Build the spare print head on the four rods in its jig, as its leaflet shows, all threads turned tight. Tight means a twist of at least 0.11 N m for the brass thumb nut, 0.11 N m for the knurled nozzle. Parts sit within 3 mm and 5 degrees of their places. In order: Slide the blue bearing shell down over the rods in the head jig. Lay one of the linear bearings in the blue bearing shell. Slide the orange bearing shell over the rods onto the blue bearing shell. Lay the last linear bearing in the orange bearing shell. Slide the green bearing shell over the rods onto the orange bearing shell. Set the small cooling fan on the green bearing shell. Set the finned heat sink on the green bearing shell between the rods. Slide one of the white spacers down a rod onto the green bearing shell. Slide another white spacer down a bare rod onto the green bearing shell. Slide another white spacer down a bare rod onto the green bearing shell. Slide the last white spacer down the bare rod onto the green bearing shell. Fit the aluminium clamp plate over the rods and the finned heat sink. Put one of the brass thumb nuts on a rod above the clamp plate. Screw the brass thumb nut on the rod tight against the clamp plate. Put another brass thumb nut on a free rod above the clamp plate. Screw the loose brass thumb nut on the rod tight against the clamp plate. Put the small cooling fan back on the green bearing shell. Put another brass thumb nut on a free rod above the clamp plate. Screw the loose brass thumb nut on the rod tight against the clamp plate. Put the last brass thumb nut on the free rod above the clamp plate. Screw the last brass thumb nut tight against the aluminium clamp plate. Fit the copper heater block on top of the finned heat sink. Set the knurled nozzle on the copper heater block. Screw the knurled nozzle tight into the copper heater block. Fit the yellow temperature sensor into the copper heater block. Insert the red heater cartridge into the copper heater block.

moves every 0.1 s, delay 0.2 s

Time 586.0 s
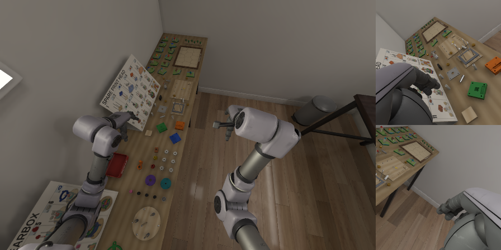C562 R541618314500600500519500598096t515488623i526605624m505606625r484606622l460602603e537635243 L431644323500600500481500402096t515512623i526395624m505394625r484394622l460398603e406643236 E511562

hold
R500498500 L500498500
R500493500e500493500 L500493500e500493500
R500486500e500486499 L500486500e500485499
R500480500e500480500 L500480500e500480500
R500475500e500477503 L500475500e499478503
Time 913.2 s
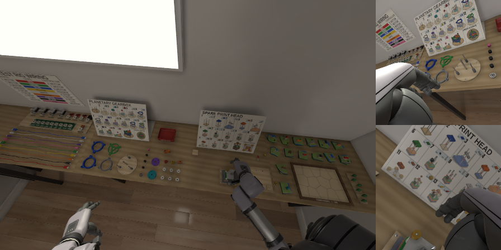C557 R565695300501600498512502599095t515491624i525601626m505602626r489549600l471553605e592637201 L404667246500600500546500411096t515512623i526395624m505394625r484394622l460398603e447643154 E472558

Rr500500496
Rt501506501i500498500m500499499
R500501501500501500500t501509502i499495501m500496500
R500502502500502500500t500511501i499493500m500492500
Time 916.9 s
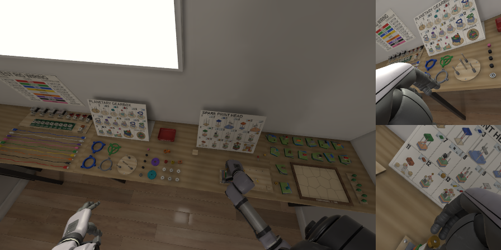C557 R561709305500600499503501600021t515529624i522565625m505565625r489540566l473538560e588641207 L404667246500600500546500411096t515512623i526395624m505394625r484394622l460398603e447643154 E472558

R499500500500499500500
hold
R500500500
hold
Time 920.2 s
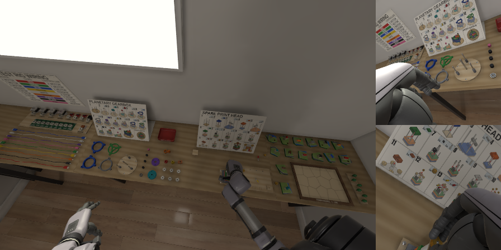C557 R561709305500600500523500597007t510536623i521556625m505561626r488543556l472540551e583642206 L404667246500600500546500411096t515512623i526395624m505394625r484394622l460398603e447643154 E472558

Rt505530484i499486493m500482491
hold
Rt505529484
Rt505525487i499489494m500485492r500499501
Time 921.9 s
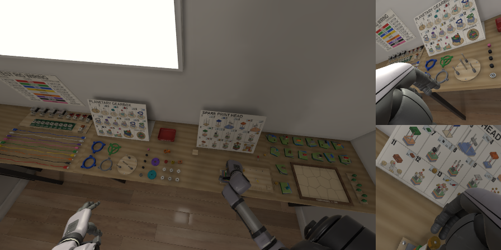C557 R561709305500600500523500597023t515527625i522565625m505565625r489540566l473538559e583642206 L404667246500600500546500411096t515512623i526395624m505394625r484394622l460398603e447643154 E472558

R501497499499500500500
R501493499
R500490500
R500489500
R500490500
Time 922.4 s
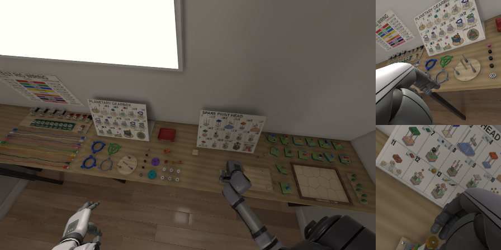C557 R561707305500600500523501597022t515528625i522565625m505565625r489540566l473538559e583642206 L404667246500600500546500411096t515512623i526395624m505394625r484394622l460398603e447643154 E472558

R500494500
hold
hold
hold
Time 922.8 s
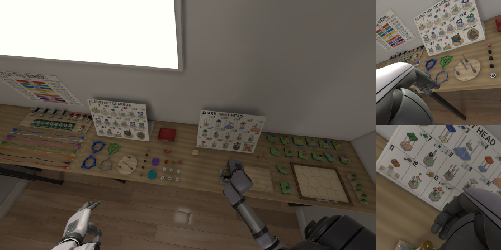C557 R561703305500600500523501597022t515528625i522565625m505565625r489540566l473538559e584642205 L404667246500600500546500411096t515512623i526395624m505394625r484394622l460398603e447643154 E472558

R506499508500510500500t500498500i500502500m500502500
R513499517500521500500
R517498525500527500500
R520497528500531499500
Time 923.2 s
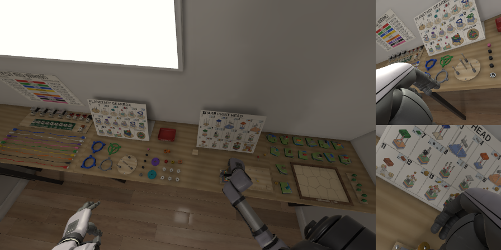C557 R563703307499600499533501594024t515527625i522566625m505566625r489540566l473538559e583642207 L404667246500600500546500411096t515512623i526395624m505394625r484394622l460398603e447643154 E472558

R521496529500534499500
R521496530500535499500
R521497529500534500500
R521497529500533499500
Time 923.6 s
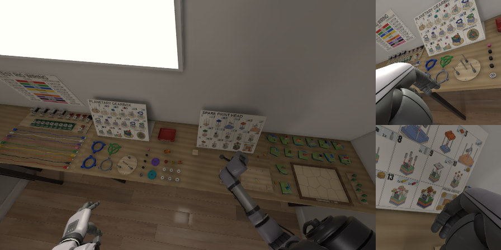C557 R572702319499600500572501570026t515526625i522567625m505567625r489540566l473538559e582647222 L404667246500600500546500411096t515512623i526395624m505394625r484394622l460398603e447643154 E472558

R519497526500530499500
R516498523500527499500
R512498517500520500500
R508499511499513500500
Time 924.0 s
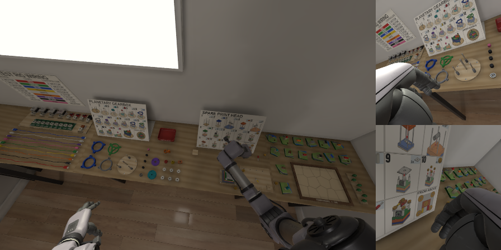C557 R579701329499600500594501534026t515526625i522567625m505567625r489540566l473538559e581648242 L404667246500600500546500411096t515512623i526395624m505394625r484394622l460398603e447643154 E472558

R504499505
R501499502500502500500
hold
hold
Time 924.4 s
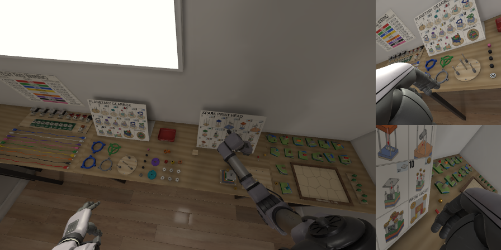C557 R583700335499600500599501513026t515526625i522567625m505567625r489540566l473538559e580647252 L404667246500600500546500411096t515512623i526395624m505394625r484394622l460398603e447643154 E472558

B499500500
B494504500
B484511500
B473520500
R500502497 B464527500
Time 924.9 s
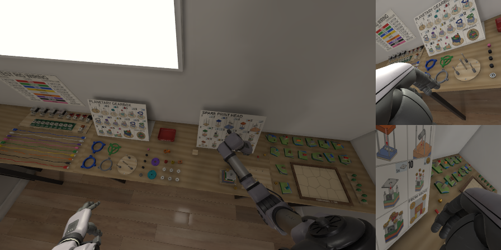C557 R583700334499600500599501513026t515526625i522567625m505567625r489540566l473538559e579647251 L404667246500600500546500411096t515512623i526395624m505394625r484394622l460398603e447643153 E472558

B456532500
B451534500
B449536500
B451535500
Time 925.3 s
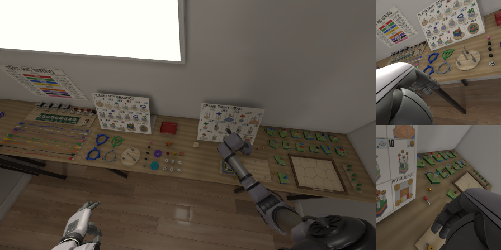C558 R584705329499600500599501513026t515526625i522567625m505567625r489540566l473538559e580651246 L404671239500600500547500412096t515512623i526395624m505394625r484394622l460398603e449648147 E472558

B456532501
B462527501
B470521500
B482513500
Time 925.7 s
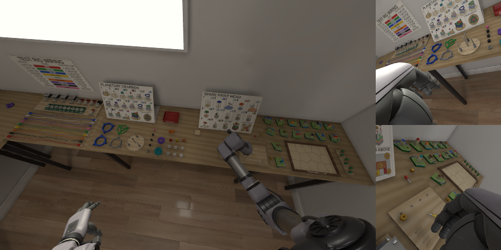C557 R581705328499600500599501514026t515526625i522567625m505567625r489540566l473538559e578651246 L402671237500600500547500412096t515512623i526395624m505394625r484394622l460398603e447647146 E472558

B493505500
hold
hold
hold
